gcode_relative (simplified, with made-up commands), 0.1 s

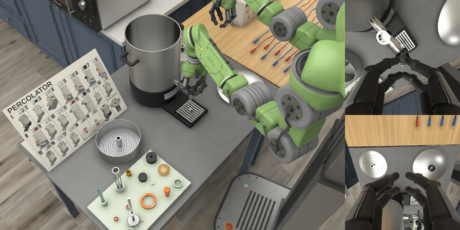R 494 -370 270, 0 0 -100, -97 26 0, 12, tips 19 -14 146, 18 14 147, -18 14 147, -18 -14 146. L 465 -37 187, -5 7 -100, -81 -58 0, 9, tips 19 12 146, 18 -13 146, -18 -6 145, -18 6 145. Base. Camera 137 813 1256, 26 -53 -81, -89 -45 1

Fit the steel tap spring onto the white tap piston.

T2 G91 G1 X0.0 Y0.0 Z0.0 A0.0 B0.0 C0.0 S10.6
T2 M100 (thumb) 0.0 2.2 0.6
T2 M100 (index) 0.0 -3.0 1.0
T2 M100 (middle) 0.0 -2.6 1.0
T2 M100 (ring) 0.0 2.6 1.0
